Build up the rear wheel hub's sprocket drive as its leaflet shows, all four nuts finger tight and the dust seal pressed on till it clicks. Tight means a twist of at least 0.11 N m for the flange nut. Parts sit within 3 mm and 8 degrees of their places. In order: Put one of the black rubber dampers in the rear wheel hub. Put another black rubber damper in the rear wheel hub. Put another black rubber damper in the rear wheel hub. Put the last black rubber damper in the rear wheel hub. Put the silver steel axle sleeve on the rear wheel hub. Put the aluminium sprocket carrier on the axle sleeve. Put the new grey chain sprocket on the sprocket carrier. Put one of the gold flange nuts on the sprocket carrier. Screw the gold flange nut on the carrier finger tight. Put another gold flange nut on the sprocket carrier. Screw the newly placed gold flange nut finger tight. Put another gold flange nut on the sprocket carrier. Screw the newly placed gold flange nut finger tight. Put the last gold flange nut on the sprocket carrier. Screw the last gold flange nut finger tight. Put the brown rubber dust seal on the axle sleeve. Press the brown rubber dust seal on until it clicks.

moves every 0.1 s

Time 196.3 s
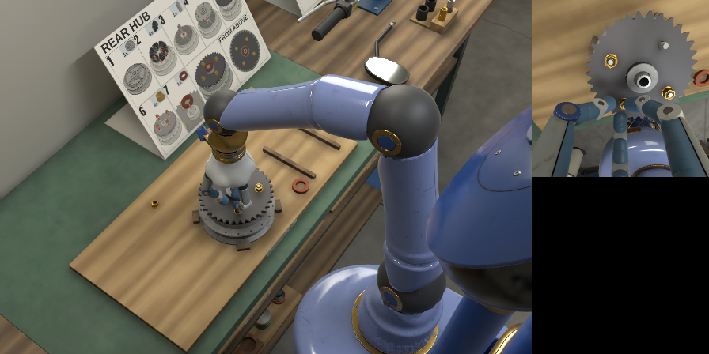C554 R481758426501600500598499519016t500483646i514508646m487508646e543657386

R472496511500457500500m495503502
R470499511500455500500
R469502510500454500500
R470503511499453501500
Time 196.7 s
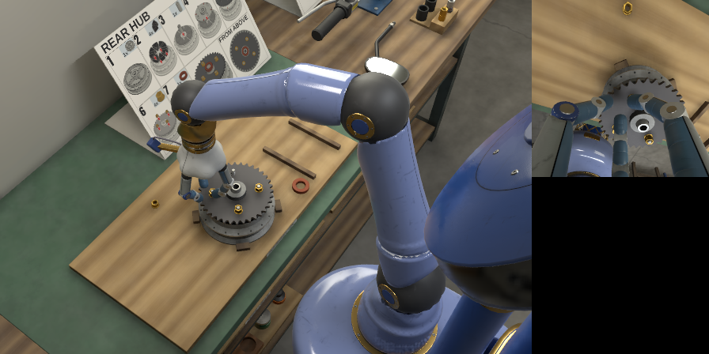C554 R470758430502600500570499572021t500481647i516509646m484509647e535661396

R470504511499453501500
R470506511500453501500
R469508510500453501500
R470510511500454501500e482522525
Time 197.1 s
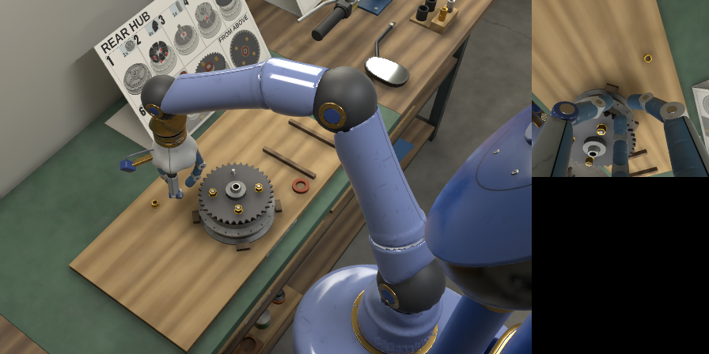C554 R455761435501600499495501600022t500481647i516509646m484509647e526669407

R470512511500454501500e482525526
R470515511500454501500
R473523509500457501500
R477529508501464501500
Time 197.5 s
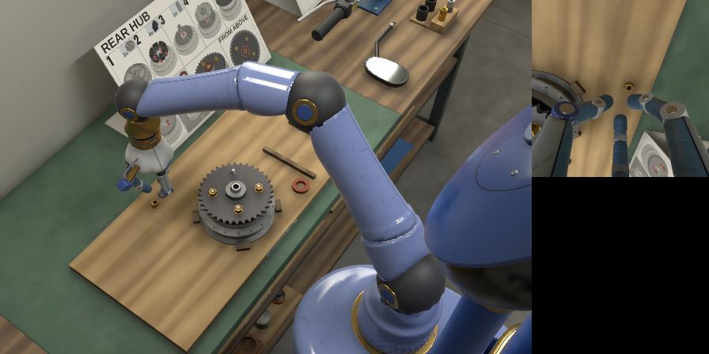C554 R442769440502600499434502576022t500481647i516509646m484510647e517681417

R487526505501479501500
R496520501
R500511500
hold
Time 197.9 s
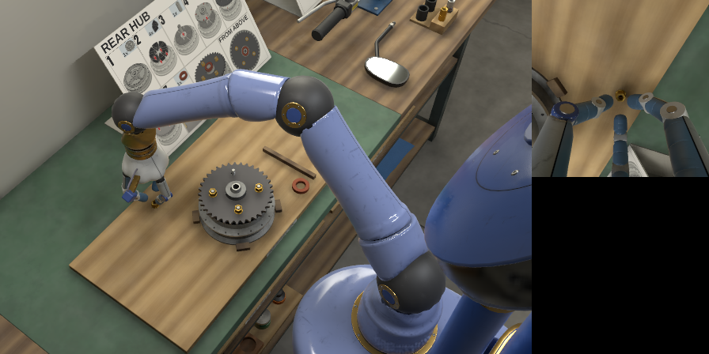C554 R440777441501600500426501567022t500481647i516509646m484510647e513687420

hold
hold
R501504500
R501509499500501500500
R500510499
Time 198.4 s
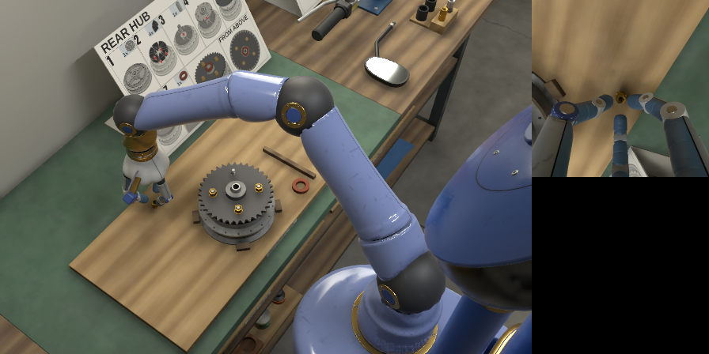C554 R440778441501600500426500567022t500481647i516509646m484510647e513687420

R500510500
R500510500
R500509500
R500505500
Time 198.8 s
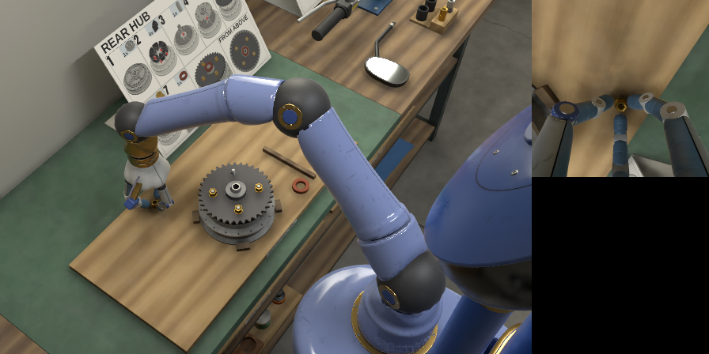C554 R440783441501600500426501568022t500481647i516509646m484510647e512689421

R500502500
R500500500
hold
Rt500503500i498499500m503498500
Rt500505500i496498500m505497500
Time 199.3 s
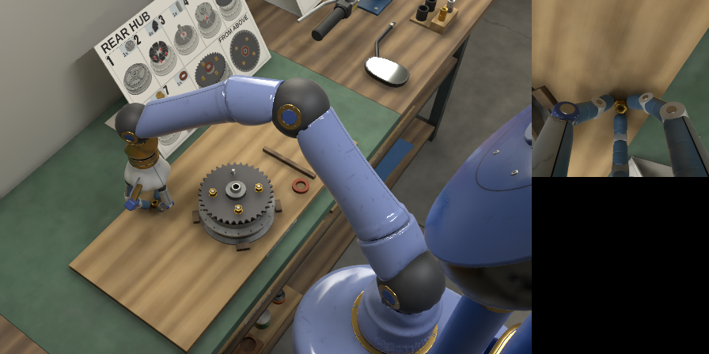C554 R440784441501600500426501568019t500483647i516509646m485509647e512689421

Rt500505500i496498500
Rt500505500i496498500m505497500
Rt500505500i496498500m505497500
Rt500501499i499500499m502499499
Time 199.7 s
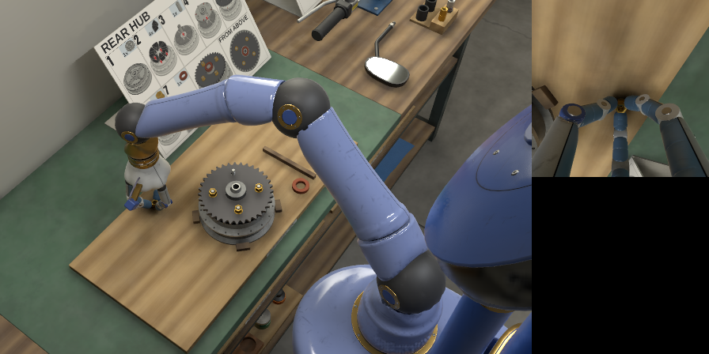C554 R440783441501600500426500568011t500487648i513507647m489507648e512689421

Rt500504497i495497497m506497496
Rt500507495i491494494m510494493
R500499500t500508496i490494494
R500491500i490495495
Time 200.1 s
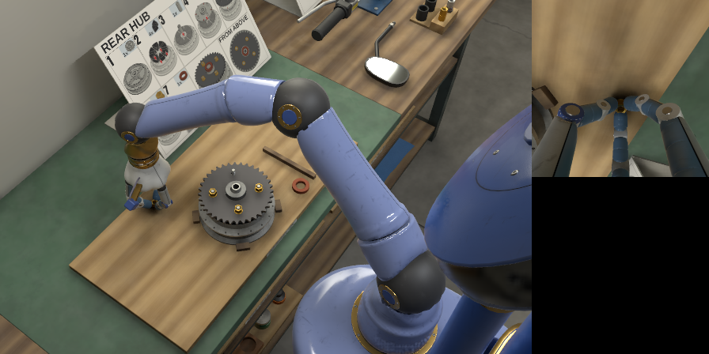C554 R440783441501600500426501568009t500488646i512506646m490506646e512689421

R502482500500497500500
R508475501500482500500
R515472503500467500500e521488506
R519475503499457500500
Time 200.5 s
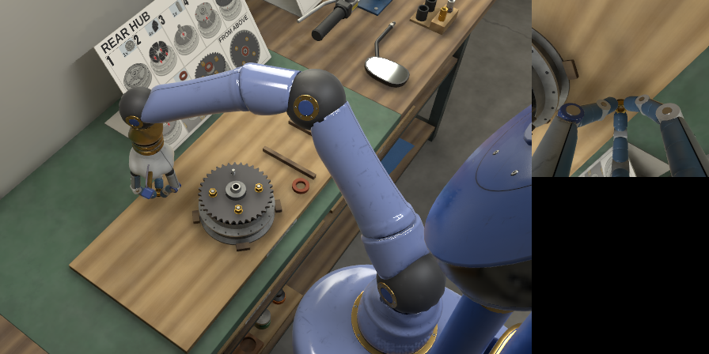C554 R444772441500600500408500538009t500488646i512507646m490506646e518684421

R521481504499453499500
R521486503500452499500
R521488503500452500500
R522489503500451500500e524496510
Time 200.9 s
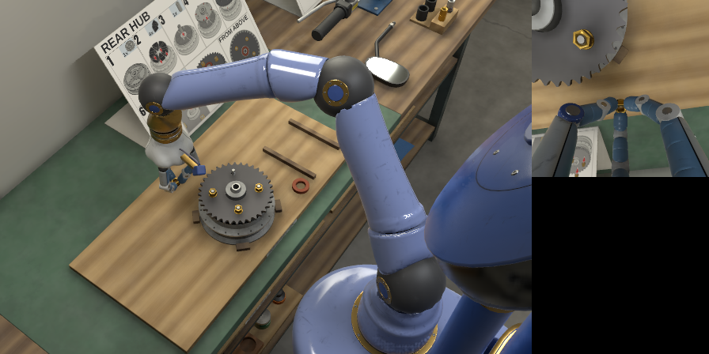C554 R453766443500600500403500475009t500488646i512507646m490506646e528680424

R522490504500451499500e524499511
R521491504500451499500
R520492503499452499500
R521492503499452499500
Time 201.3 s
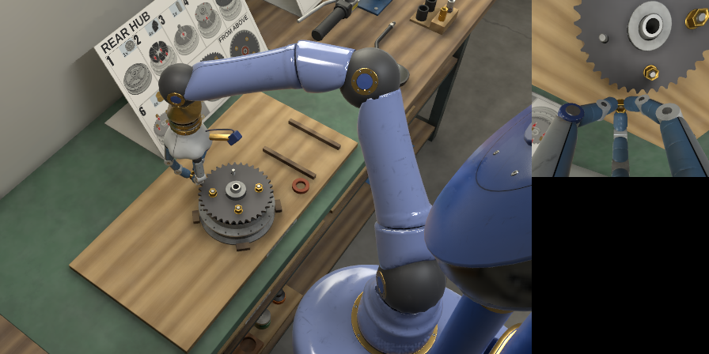C554 R463762444501600500454500411009t500488646i512507646m490506646e539679428

R522493504500451500500
R521494503500452500500e525504511
R521495503500452499500e524508513
R521495504500451499500
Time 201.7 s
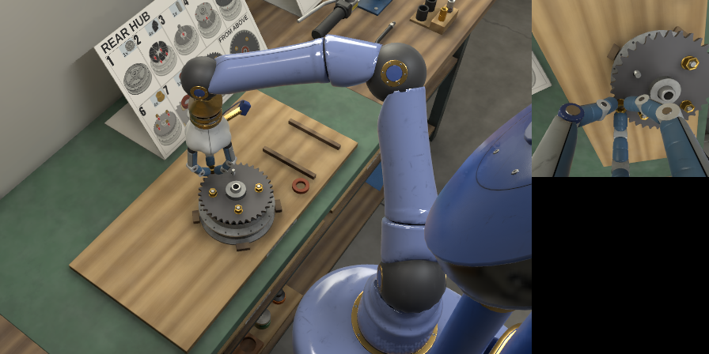C554 R471759446500600500518500402009t500488646i512507646m490506646e550680432

R521496503499452499500
R520497503499454500500
R518498503500458500500
R514500502500469499500
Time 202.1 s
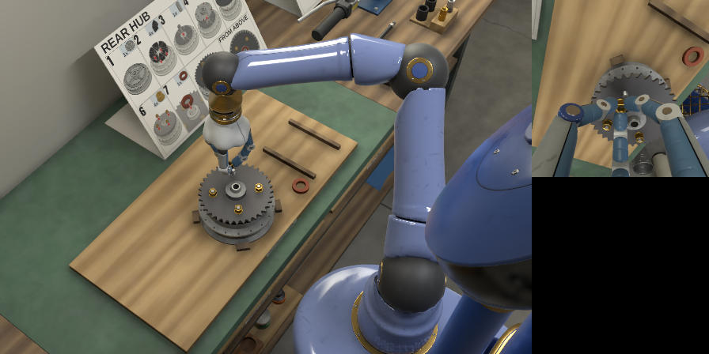C554 R480758447500600500577500436009t500488646i512507646m490506646e560684436

R508502501500480500500
R504502501500490500500
hold
hold
hold
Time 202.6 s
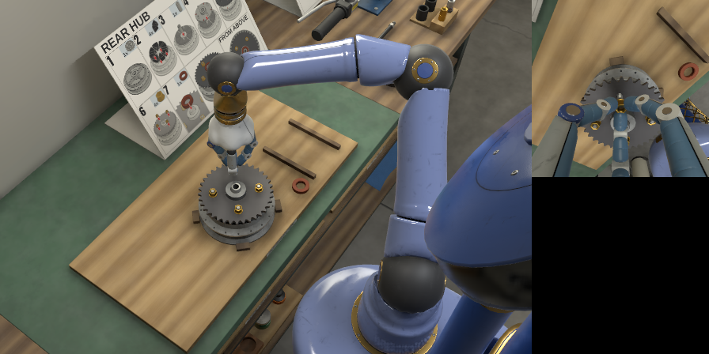C554 R483759447501600500588500452009t500488646i512507646m490506646e562685438

hold
R499504500e499505504
R499508501
R499509501
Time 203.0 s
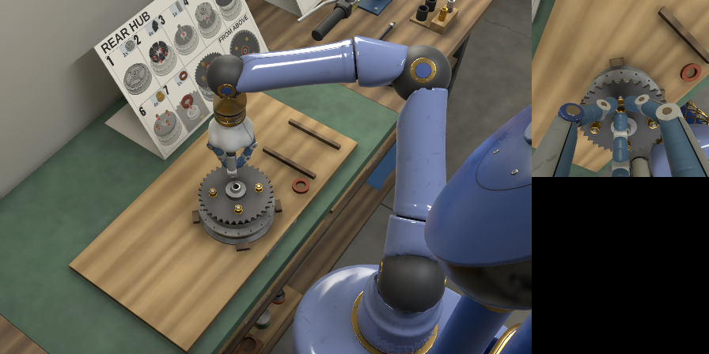C554 R482761448501600500588499452009t500488646i512507646m490506646e562687439

R500507500
R500505499
R500504500
R500503500500502500500
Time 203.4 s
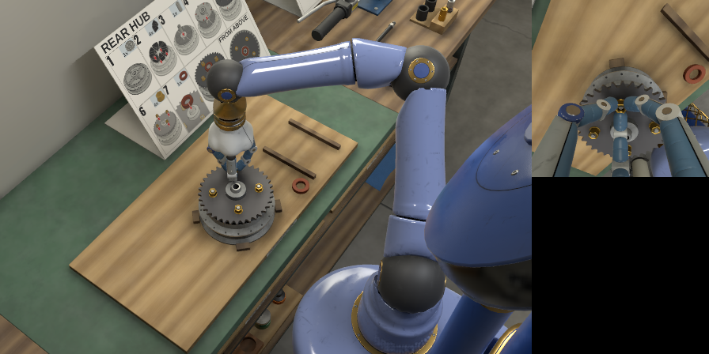C554 R482763447501600500587499452009t500488646i512507646m490506646e562688439

R500501500500507500500
R500500501500526500500
R500500501500546500500
R500500500500555500500
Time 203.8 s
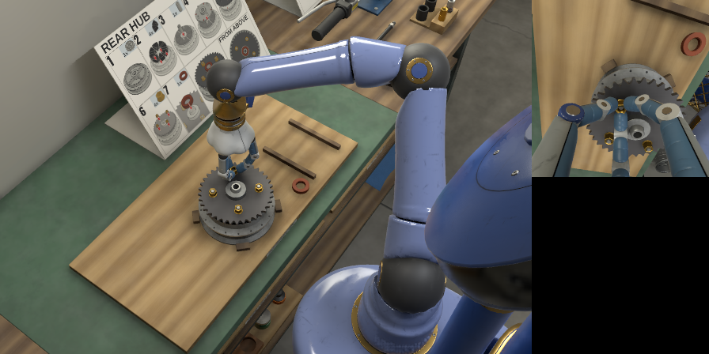C554 R482763447501600500554499416009t500488646i512506646m490506646e560683436

R501500501500557500500e493483484
R501500501500556500500
R501500500500556500500
R501500500500556500500
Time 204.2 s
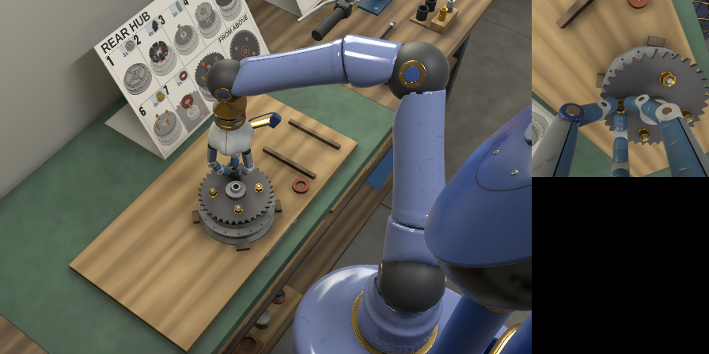C554 R482763448501600500470500405009t500488646i512506646m490506646e557676428

R501500500500557500500
R501500500500556500500e490488485
R501500500500556500500
R500500500500556500500
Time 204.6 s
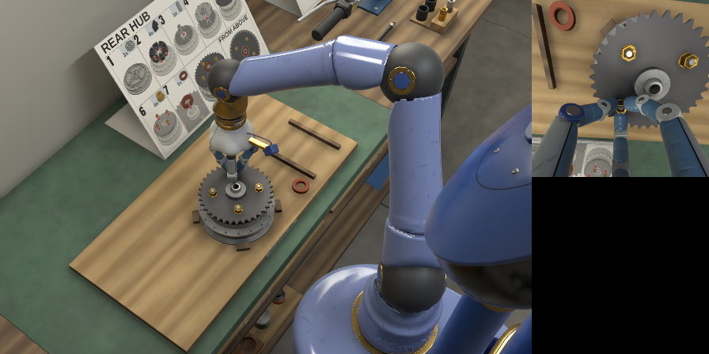C554 R483763448501600500408500461009t500488646i512507646m490507646e552670420

R500500500500556500500
R501500500500556500500e491494487
R501500500500557500500
R500500500500557500500
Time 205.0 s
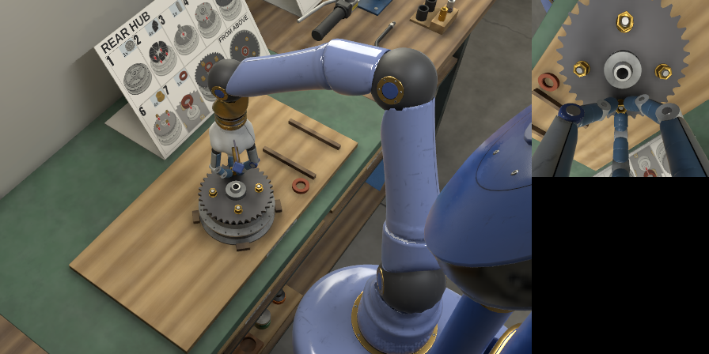C554 R483763448500600499406501535009t500488646i512506646m490507646e548666414

R500500499500556500500t500506497i490495495m508493495
R500500499500556500500
R500500499500556500500e493497492
R500500500500556500500
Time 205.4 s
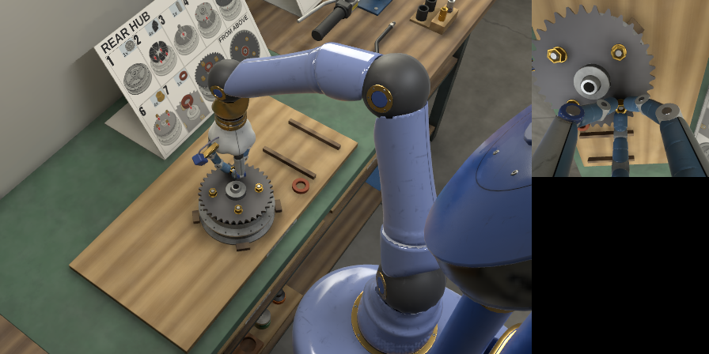C554 R483763448500600499476501597009t500488646i512506646m490506646e544664409

R500500500500557500500
R500500499500557499500
R500500500500557499500
R500500500501556500500
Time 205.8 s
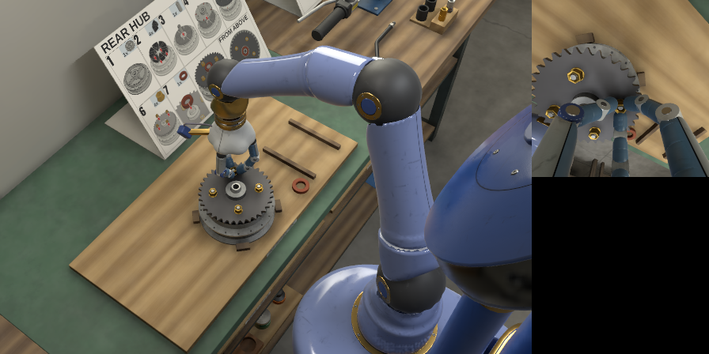C554 R483763448501600499559500581009t500487646i512506646m489506646e541663405

R500500500501556500500e496499494
R500500500500557500500
R500500500500556500500
R499500500501556500500
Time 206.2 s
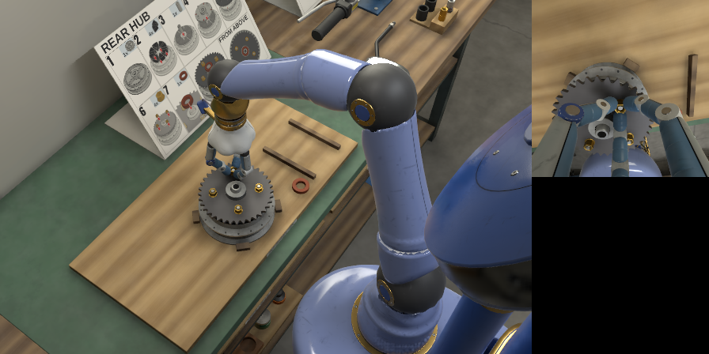C554 R483763447500600499600500508009t500487646i512506646m489506646e539663402

R499500500501553500500
R500500500500532500500
R500500500500511500500
hold
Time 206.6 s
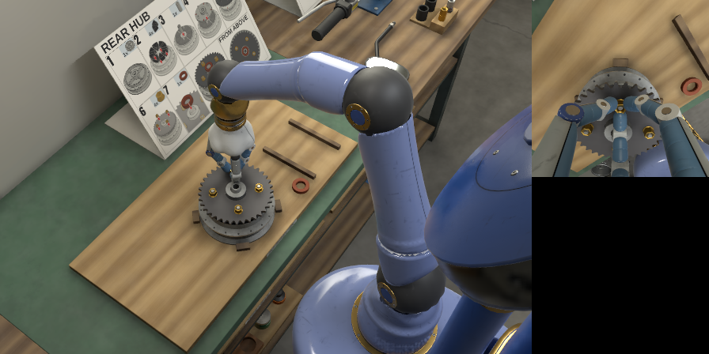C554 R482763447500600500595500468009t500487646i512506646m489506646e537662400

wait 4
R500501500
hold
hold
R500499501500499500500t500505498i493496496m506496497
R500498501500493500500t500502499i498499499m502499499
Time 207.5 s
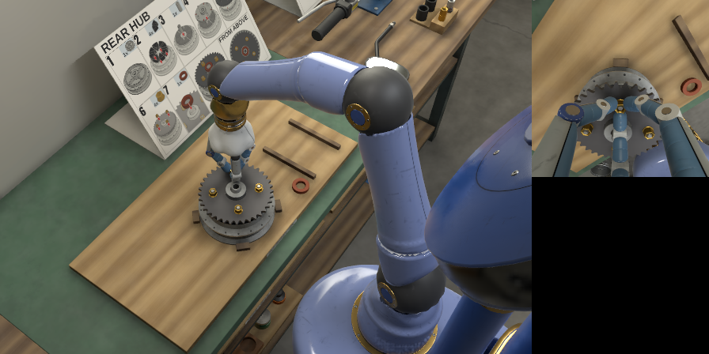C554 R482763447500600500595500469009t500487646i512506646m489506646e537662400

R500498501500473500500t500499500i501500500m499500500
R500498501500453500500t500499500i501500500m499501500e506501508
R500498500500444500500t500498500i502500500
R501499500500442500500t500498499i502500499m499502499
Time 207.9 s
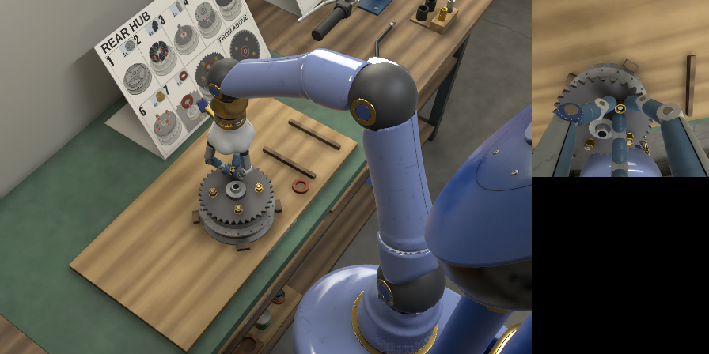C554 R482762448500600500596500530014t500485647i513507646m486507647e539663402

R501500500500442500500t500498500i502501500
R500500500499442500500t500498500i501501500
R500500500499442500500i501501500m498501500e507502510
R500500500500442500500i501501500
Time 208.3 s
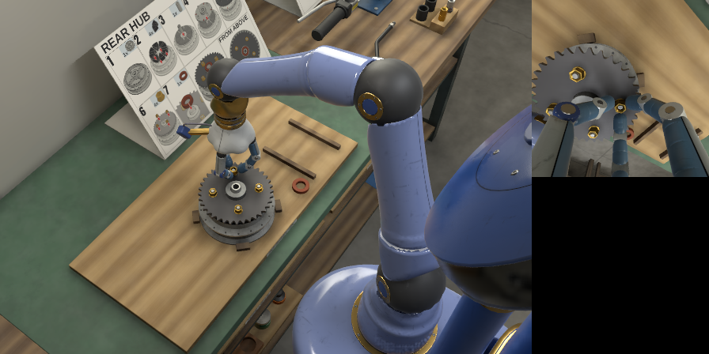C554 R482762448500600500547500588017t500483646i515508646m486508646e542663406

R500500500500441500500t500499500
R500499500500442500500
R500500500500442500500e509504511
R500500500500442500500
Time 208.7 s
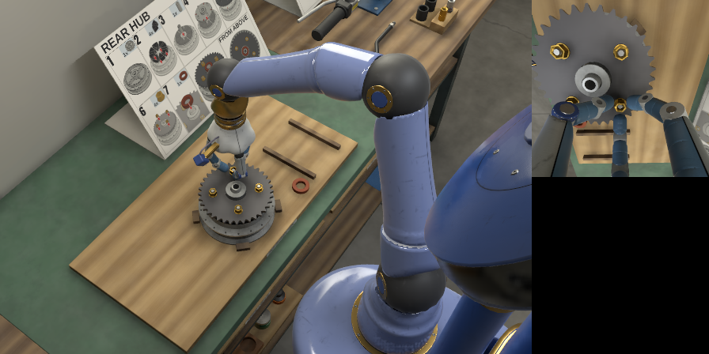C554 R482762448501600500450500587020t500482646i515509646m484508646e545664409

R500500501499442500500
R500500500499442500500
R501500500500442500500e510506514
R500500500500443500500
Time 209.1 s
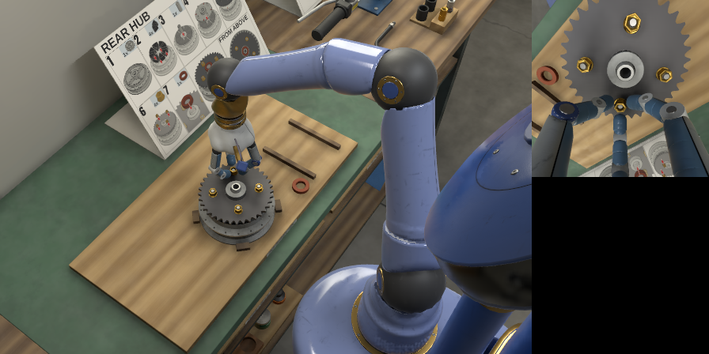C554 R482762448500600500401501516020t500482646i515509646m484508646e549666415

R500500500500442500500
R500500500500442500500
R500500500500442500500e511512518
R500500500500442500500
